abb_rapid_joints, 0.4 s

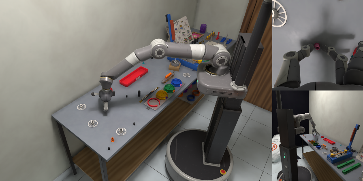R joints -12 76 1 52 -22 52 75, 802 147 836, 15 -5 -99, 33 -94 10, 24, tips 0 -25 176, 30 125 157, 0 23 178, -30 125 157. Torso joints 876. Base. Camera 355 1282 1949, 14 -77 -62, -98 -18 0
MoveAbsJ [-12.3,75.6,1.4,52.4,-22.4,52.1,74.6], vmax, fine, tool0;
g_MoveTo 24.4;
Set_thumb [0.0,-25.1,176.1];
Set_index [30.3,125.0,156.5];
Set_middle [0.0,22.6,178.2];
Set_ring [-30.3,125.0,156.7];
Set_torso [875.9];
Set_base [0.0,0.0,0.0];

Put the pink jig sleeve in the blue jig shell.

MoveAbsJ [-12.3,75.8,1.4,52.5,-22.2,51.6,74.8], vmax, fine, tool0;
g_MoveTo 0.0;
Set_thumb [0.0,-17.2,176.1];
Set_index [30.3,124.8,156.3];
Set_middle [0.0,14.4,178.2];
Set_ring [-30.3,125.2,156.9];
